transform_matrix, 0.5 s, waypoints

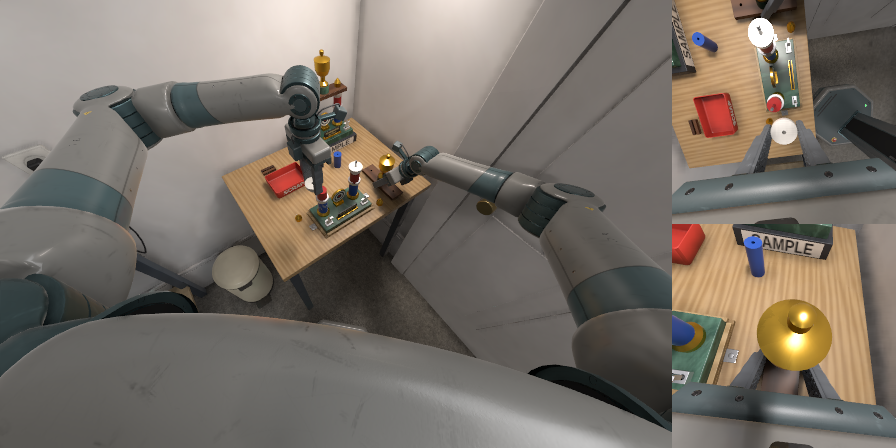R 771 -68 19, 37 38 -85, 71 -70 0, 57. L 532 150 232, 0 0 -100, -70 -71 0, 45. Base. Camera 124 12 728, 50 9 -86, 17 -99 0
right matrix: 0.594 0.714 0.371 0.771 0.604 -0.700 0.381 -0.068 0.532 -0.002 -0.847 0.019; gripper: 0.057
left matrix: 0.711 -0.703 0.003 0.532 -0.703 -0.711 0.001 0.150 0.002 -0.003 -1.000 0.232; gripper: 0.045
base: 0.000 0.000 0.000

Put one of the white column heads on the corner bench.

right matrix: 0.594 0.714 0.372 0.771 0.603 -0.700 0.381 -0.069 0.532 -0.002 -0.846 0.019; gripper: 0.047
left matrix: 0.711 -0.703 -0.001 0.469 -0.703 -0.711 0.000 0.173 -0.001 0.001 -1.000 0.074; gripper: 0.035
